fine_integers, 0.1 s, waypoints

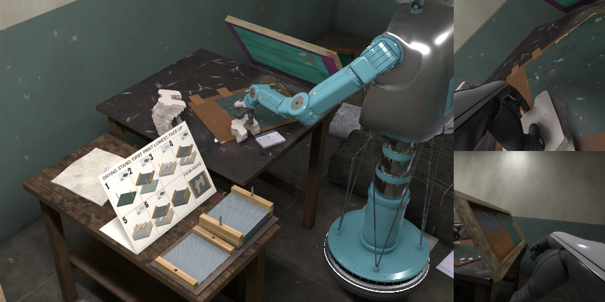R 241 -339 199, 43 61 -67, 89 -17 41, 96, tips 15 -12 123, 21 106 124, 4 106 125. L 585 252 93, -1 0 -100, -99 14 0, 17, tips 17 -24 107, 18 -68 108, 6 -44 68. Base. Camera -662 1903 1500, 50 -62 -60, -77 -63 1
24094,-33859,19884,-19590,-19192,-11962,9600,1504,-1206,12306,2119,10568,12423,406,10636,12531,58502,25229,9266,20527,-23706,-17,1703,1714,-2381,10690,1757,-6785,10832,600,-4382,6827,0,0,0

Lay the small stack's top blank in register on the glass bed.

24094,-33784,19905,-19630,-19171,-11962,9600,1500,-1198,12309,2123,10560,12426,403,10630,12534,57444,20174,12031,20561,-23734,132,262,1698,-2508,10573,1784,-6357,10668,599,-4383,6567,-20,45,8
